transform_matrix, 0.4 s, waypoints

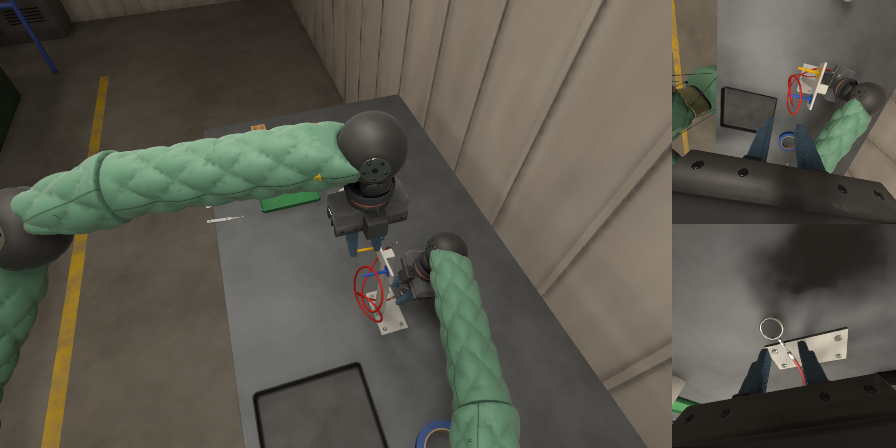R 913 -241 32, -19 34 -92, -74 -67 -10, 38. L 760 -208 395, 0 0 -100, 76 -65 0, 30. Camera 427 -374 916, 52 35 -78, 54 -84 -1
right matrix: 0.651 -0.736 -0.187 0.913 -0.660 -0.670 0.340 -0.241 -0.376 -0.098 -0.921 0.032; gripper: 0.038
left matrix: 0.652 0.759 0.000 0.760 0.759 -0.652 0.000 -0.208 0.000 0.000 -1.000 0.395; gripper: 0.030

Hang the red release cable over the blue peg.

right matrix: 0.651 -0.736 -0.183 0.912 -0.662 -0.669 0.337 -0.281 -0.370 -0.099 -0.924 0.083
left matrix: 0.642 0.767 0.004 0.760 0.767 -0.642 -0.002 -0.207 0.001 0.005 -1.000 0.394
